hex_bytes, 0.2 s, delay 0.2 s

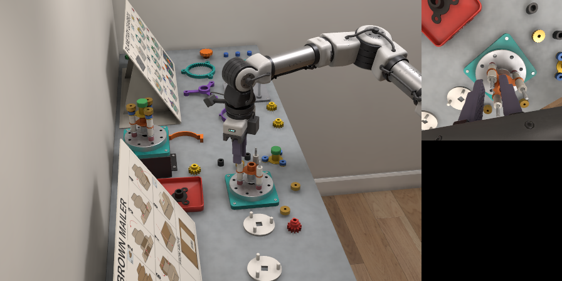R 51 821 1174, 0 100 0, 35 0 94, 23. Base. Camera 1740, -1 55 83, 100 3 0

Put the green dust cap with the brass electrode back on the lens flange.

7E0860799802803724ADB800800800
